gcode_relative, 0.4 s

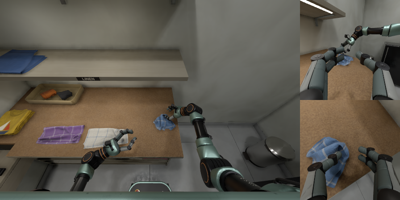R 607 -136 871, 42 52 -75, 89 -42 20, 40, tips 0 -29 145, 12 28 146, -12 28 146. L 385 102 975, 52 -85 10, -85 -53 0, 28, tips 0 23 145, 12 -22 146, -12 -22 146. Base. Head 0 50. Camera 130 0 1593, 64 0 -77, 0 -100 0

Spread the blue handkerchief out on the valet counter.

T1 G91 G1 X-27.6 Y-14.5 Z8.5 A-8.4 B2.9 C9.0 S40.5
T2 G91 G1 X0.0 Y0.0 Z0.0 A0.0 B0.0 C0.0 S28.2
